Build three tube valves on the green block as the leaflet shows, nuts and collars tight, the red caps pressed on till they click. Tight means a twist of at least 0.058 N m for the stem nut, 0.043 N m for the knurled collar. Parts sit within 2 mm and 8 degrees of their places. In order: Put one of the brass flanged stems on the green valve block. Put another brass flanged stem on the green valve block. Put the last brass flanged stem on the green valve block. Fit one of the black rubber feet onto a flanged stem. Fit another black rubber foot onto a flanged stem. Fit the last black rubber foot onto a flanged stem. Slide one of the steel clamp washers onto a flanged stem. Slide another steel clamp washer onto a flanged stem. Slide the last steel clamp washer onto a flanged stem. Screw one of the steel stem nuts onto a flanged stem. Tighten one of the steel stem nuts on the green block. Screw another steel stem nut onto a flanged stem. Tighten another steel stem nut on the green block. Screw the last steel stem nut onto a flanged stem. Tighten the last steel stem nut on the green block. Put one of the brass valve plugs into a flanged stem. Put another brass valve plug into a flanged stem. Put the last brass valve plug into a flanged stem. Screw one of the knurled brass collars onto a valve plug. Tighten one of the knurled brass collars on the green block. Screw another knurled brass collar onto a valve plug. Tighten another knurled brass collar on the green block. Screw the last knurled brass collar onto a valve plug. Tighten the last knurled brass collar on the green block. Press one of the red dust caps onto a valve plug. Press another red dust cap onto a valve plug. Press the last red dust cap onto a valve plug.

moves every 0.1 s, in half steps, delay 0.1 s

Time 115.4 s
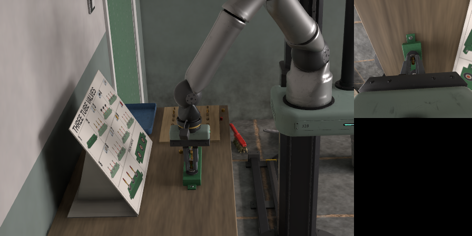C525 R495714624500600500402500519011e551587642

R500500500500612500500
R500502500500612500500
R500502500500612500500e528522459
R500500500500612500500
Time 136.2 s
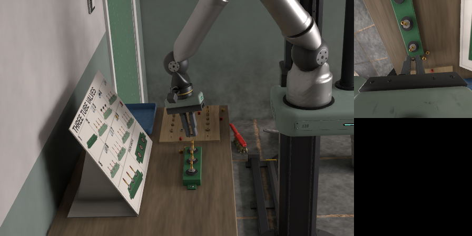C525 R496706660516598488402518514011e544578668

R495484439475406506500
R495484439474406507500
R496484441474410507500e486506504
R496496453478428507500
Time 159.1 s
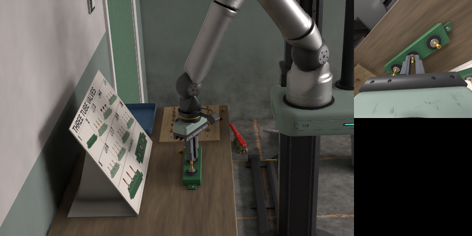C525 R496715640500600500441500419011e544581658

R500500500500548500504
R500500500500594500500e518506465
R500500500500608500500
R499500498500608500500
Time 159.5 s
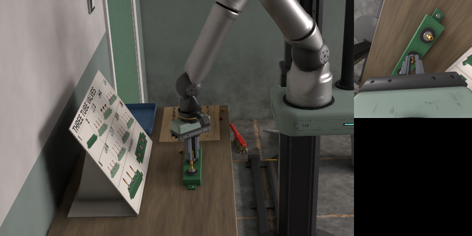C525 R496715640500600500411500454011e546582654

R500500500500608500500
R500502500500608500500
R500502500500608500500e521514458
R500500500500608500500
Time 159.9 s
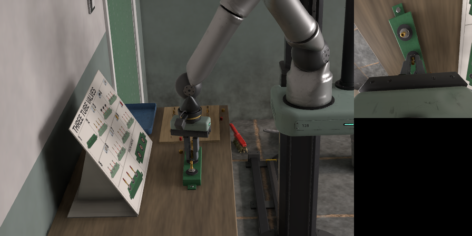C525 R496715640500600500407500536011e550584647

R500500500500608500500
R498500501500608500500
R498502501500608500500
R500500500500608500500e523526457
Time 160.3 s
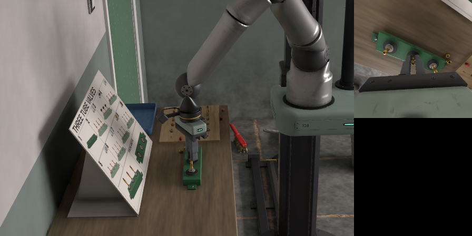C525 R496715640500600500464500593011e555587638

R500500500500608500500
R500502500501608502500
R500502500500608500500
R500502500500608500500
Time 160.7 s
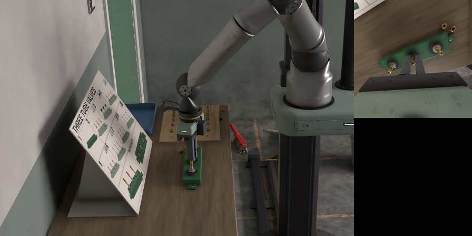C525 R496715640500600500546500589011e560593629

R500502500500608500500e521534461
R500502500500608500500
R500502500500610500500
R500502500500610500500
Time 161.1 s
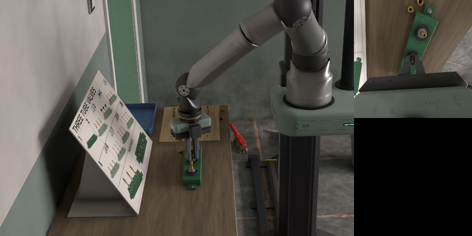C525 R496715640500600500597500526011e564599622

R500502500500610500500e516536469
R500502500500608500500
R500502500502608499504
R500502500500602500500
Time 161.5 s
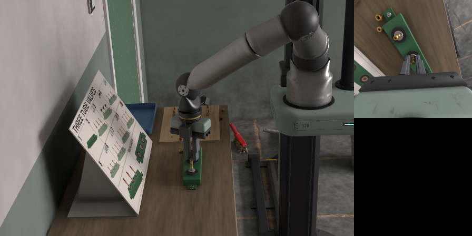C525 R496715640500600500584500445013e567606615

R500502500500564500500
R501500502500520500504e503512493
hold
hold
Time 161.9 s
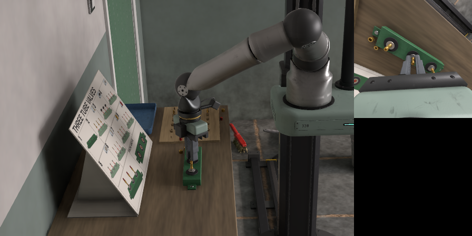C525 R495715640500600500557500418011e569610612

hold
hold
R500502500500546500500
R500502500500586500500
R500500500502562499500
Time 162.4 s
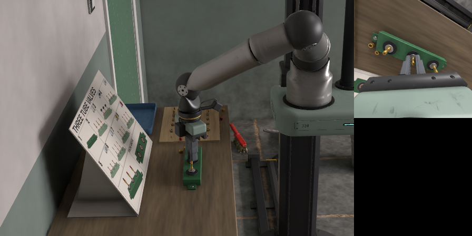C525 R496715640500600500536500407013e569612612

R500500500500522500500
R500500500500504500500
hold
hold
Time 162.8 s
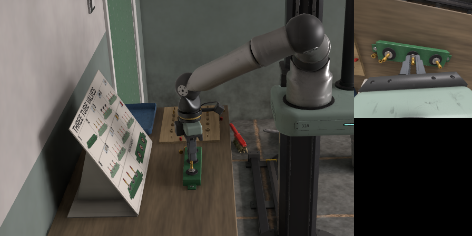C525 R496715640500600500519500402012e570614611

hold
R500500500500500500510
R500500500500500500507
hold
hold
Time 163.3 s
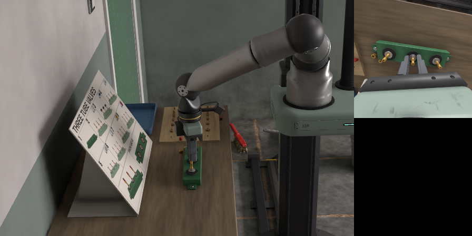C525 R496715640500600500519500402019e570614611

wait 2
R500494500
R500468500
R499440506500494500500e516470511
R497440530500462500500e503458524
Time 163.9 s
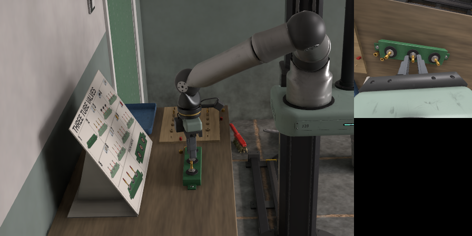C525 R495710640500600500519500402019e571612611

R494458558500426500500e481448538
R491484576500404500500e459448547
R491508581500394500500e443456552
R491520584502390499500
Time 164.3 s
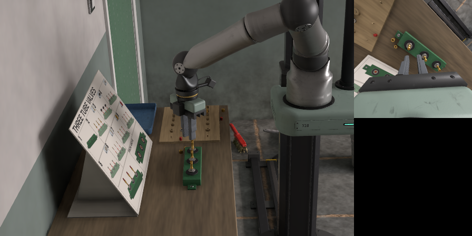C525 R494703653500600500571500429019e568601619

R489520585502388499500
R491518584500388500500
R491518584500390500500
R491518584500390500500e442478574
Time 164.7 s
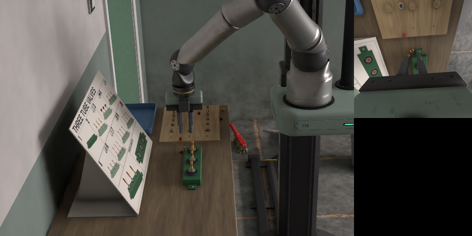C525 R492707672500600500600500507019e553592633

R491520584500388500500
R492520585500388500500
R491518584500392500500
R491514569500408500500
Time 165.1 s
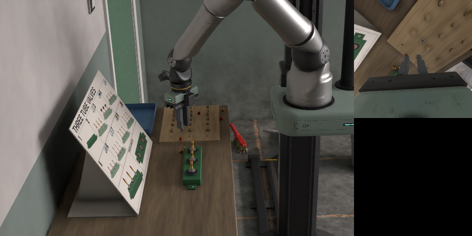C525 R489712691500600500560500580019e540588651

R495510553502430499500
R496506528500460500500
hold
hold
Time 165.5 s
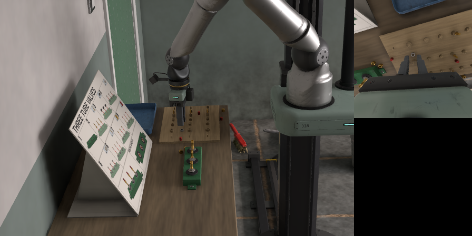C525 R488714700500600499521501598019e534586664

hold
R500518500
R500536500
R499532498
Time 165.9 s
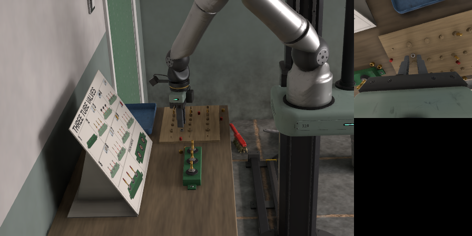C525 R488717700500600499521501598019e533587664

R502520499
hold
R500502500
hold
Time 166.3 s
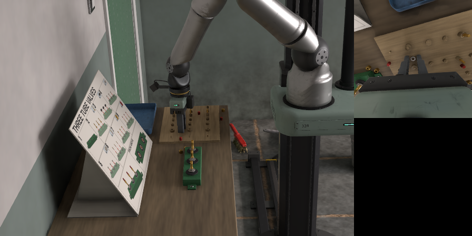C525 R488721700500600499521501598019e530590665

R500500500500500500481
R500500500
hold
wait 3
R501484487499480498500
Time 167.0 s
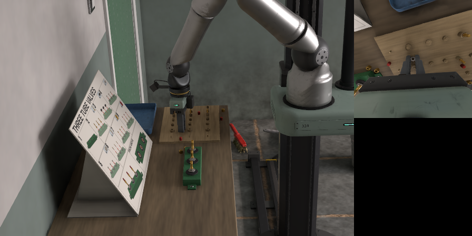C525 R488721700500600499521501598011e530590665

R503470475498456497500e525480494
R506472461493432497500e525476503
R509480450490416495500
R511480446488408496500
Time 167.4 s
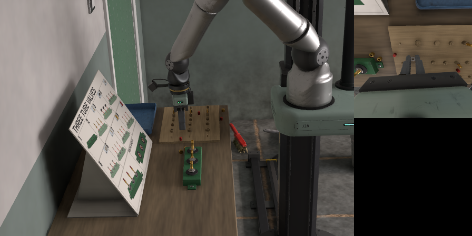C525 R489716695502600497489503599011e534586665

R510480444486406497500
R508482445485406498500
R508482445484408501500
R508480445480408503500
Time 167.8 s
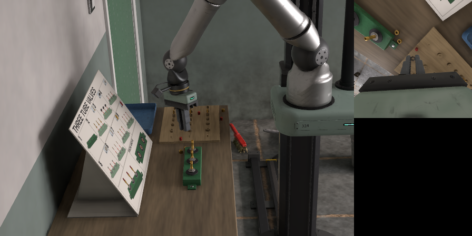C525 R491712682509599491426513567011e537581670

R510482444480408503500
R508482445480408506500
R510482444478408507500e504494514
R508480445475410506500e503494512
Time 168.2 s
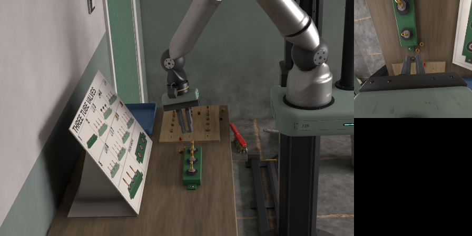C525 R493708670515598486401515499011e540578675

R508482445475412509500
R507486455478426509500
R506488468483446506500
R501494483490472504500
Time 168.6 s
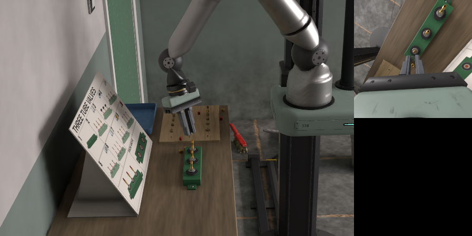C525 R495704659520596480422504438011e540577678

hold
hold
hold
R503510501502500499500
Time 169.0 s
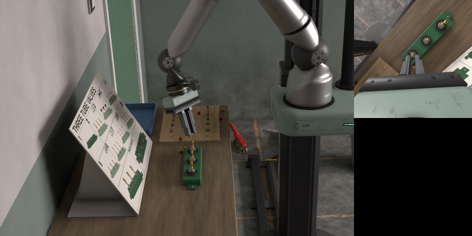C525 R496703656521595479430500428011e540577679

R503518501
R500518500
R500514500
R502510499
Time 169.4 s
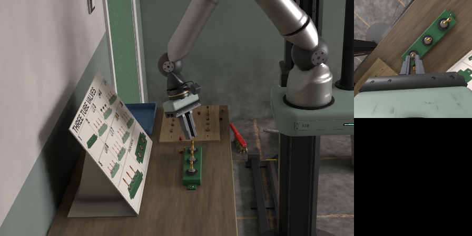C525 R496706656522595479430500428011e538579678

R502508499
R502504496
R504502495501500502500
R504500495508500509500
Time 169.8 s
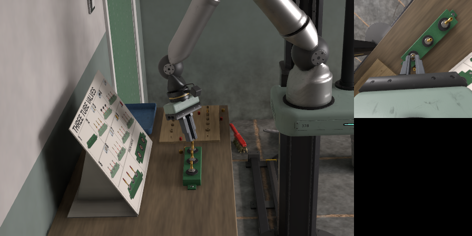C525 R496708656522595479430500428011e537579678

R502500499517500515500
R500500500519500519500
R500502500520500521500
R502502499520500521500
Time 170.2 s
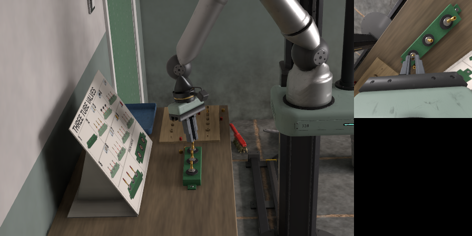C525 R497708656510599490430500428011e542577674

R501500497518500517500
R498502501511500510500
R495504503
R498504504
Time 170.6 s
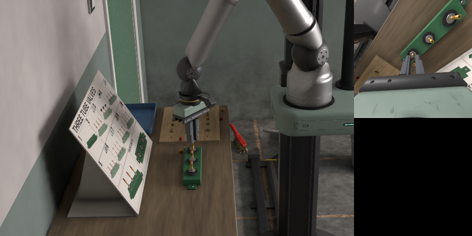C525 R497708656500600501430500428011e548575667

hold
R500500500
hold
R500504500
R500516500
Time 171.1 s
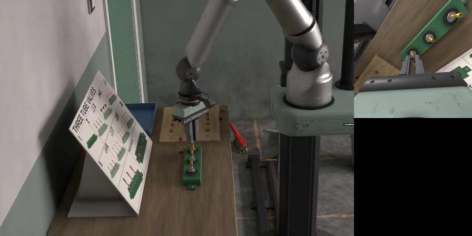C525 R496709656500600501430500428011e547576667

R500528500
R500526500
R500518500
hold
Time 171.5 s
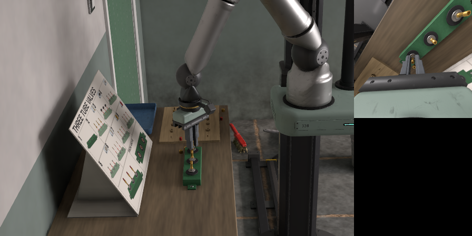C525 R496714656500600501430501428011e544578665

R500502500
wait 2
R500502500501548502500
R500502500501596502500
R500502500500612500500
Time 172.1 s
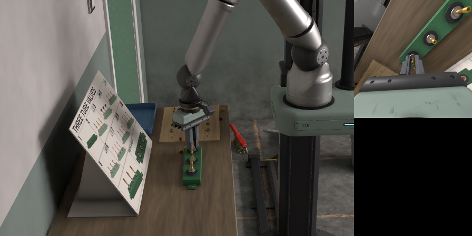C525 R496714656500600501420500440011e544579664

R500502500500614500500e513512457
R500502500500614500500
R500502500500614500500
R500502500500614500500
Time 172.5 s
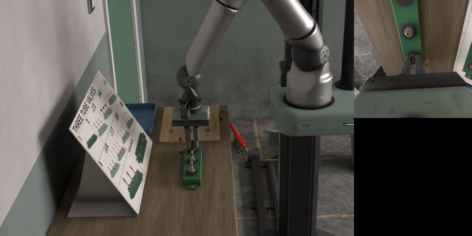C525 R496714656500600501402500521011e547581655

R500502500500614500500e514518454
R500502500500614500500
R500502500500612500500
R500502500500612500500
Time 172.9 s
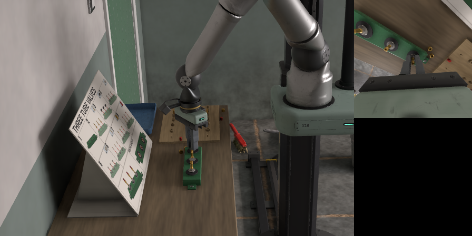C525 R496714656501600500454500589011e550584646

R500502500500614500500
R500502500500614500500e516528454
R500502500500614500500
R499502498500612500500
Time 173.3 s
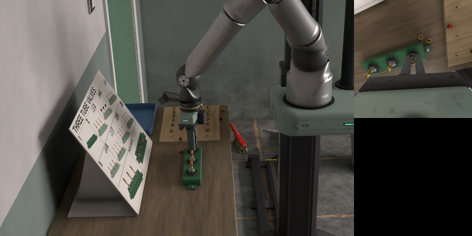C525 R496714656500600499538501592011e554588637

R498502501500612500500
R498502501500614500500
R498502501500614500500e517536459
R500502500500612500500
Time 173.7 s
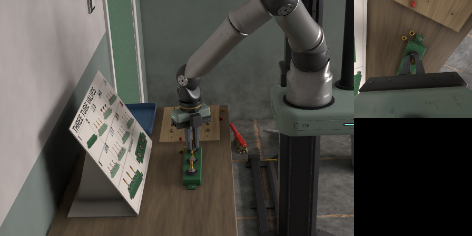C525 R496714656500600499595500530011e557594629

R500502500501612502500
R500502500501612502500
R500502500500612500500e512538467
R498504501500614500500
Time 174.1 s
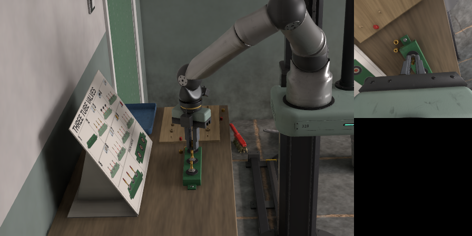C525 R496714656499600499584501446011e561602621

R498504501500606500500
R498502501501564502500
R498502501501520502500
hold
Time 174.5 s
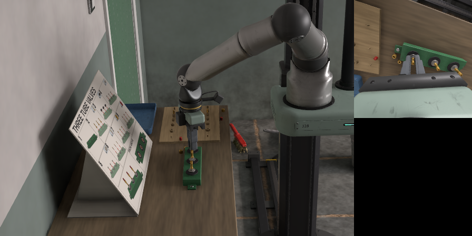C525 R496714656499600500528500404011e563608616

R498502501500500500500
hold
hold
R500500500500500500500
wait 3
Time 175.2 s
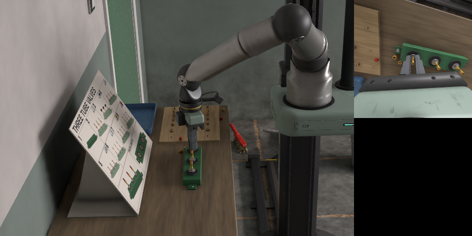C525 R496714656499600500526500404011e563608616

R500500500500500500510
R500500500500500500508
hold
hold
R500500500500496500500
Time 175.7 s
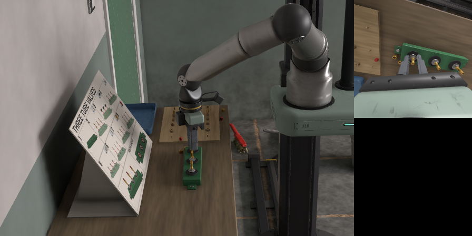C525 R496714656499600500526500404019e563608616

R500500500500458500500
R500500500500414500500
R498500501500392500500e490470525
R500500500500388500500
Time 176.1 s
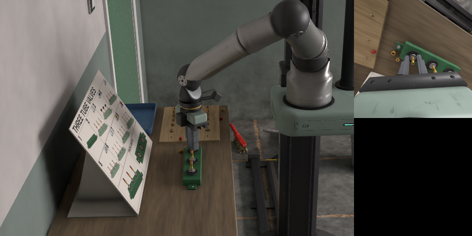C525 R496714656499600500557500418019e562605619

R500500500500388500500
R500500500500388500500
R500500500500386500500e486472530
R500500500500386500500
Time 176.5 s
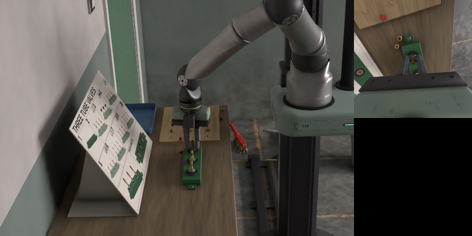C525 R496714656499600499599501490019e559597626

R500500500502388499500
R500500500502388499500
R502500499500388500500
R500500500500388500500
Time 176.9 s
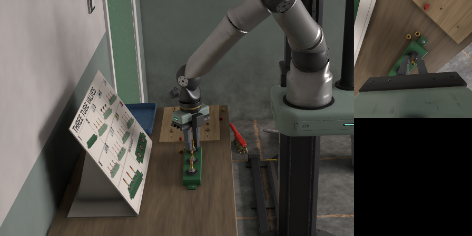C525 R496714656500600500571500570019e555591634

R500500500500386500500e486478537
R500500500500388500500
R500500500500388500500
R500498500500388500500
